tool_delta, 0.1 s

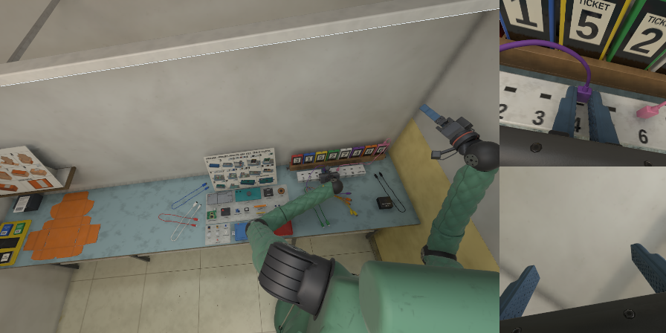R 561 685 578, -27 14 95, -74 -66 -12, 110. L 322 1350 739, -5 59 81, 100 0 6, 15. Base. Camera 1422, -10 85 51, 99 11 0

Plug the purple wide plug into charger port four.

R500500500 L498501502501500501485 B500500500
